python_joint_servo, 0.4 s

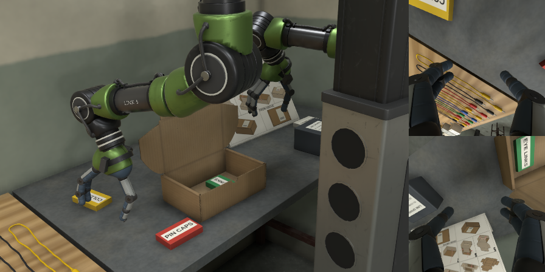R joints -23 -11 106 -34 -107 -61, 388 -150 179, 15 7 -99, 15 98 10, 86, tips 0 -52 145, 12 51 147, -12 51 147. L joints 25 -8 86 -2 -104 15, 337 375 75, 12 27 -95, -79 -56 -26, 86, tips 0 52 145, 12 -51 147, -12 -51 147. Torso joints 827. Base. Camera -508 606 575, 80 -48 -38, -53 -85 -5
right.servo_j([-0.406, -0.189, 1.850, -0.591, -1.862, -1.073])
right.gripper.move(0.086)
right.move_thumb(0.000, -0.052, 0.145)
right.move_index(0.012, 0.051, 0.147)
right.move_middle(-0.012, 0.051, 0.147)
left.servo_j([0.436, -0.137, 1.506, -0.037, -1.820, 0.254])
left.gripper.move(0.086)
left.move_thumb(0.000, 0.052, 0.145)
left.move_index(0.012, -0.051, 0.147)
left.move_middle(-0.012, -0.051, 0.147)
torso.move(0.827)
base.move(0.000, 0.000, 0.000)

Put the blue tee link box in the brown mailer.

right.servo_j([-0.012, -0.125, 1.746, -0.620, -1.797, -1.098])
right.move_index(0.012, 0.051, 0.146)
left.servo_j([0.519, -0.045, 1.482, 0.135, -1.715, 0.548])
left.move_thumb(0.000, 0.053, 0.145)
left.move_middle(-0.012, -0.052, 0.147)
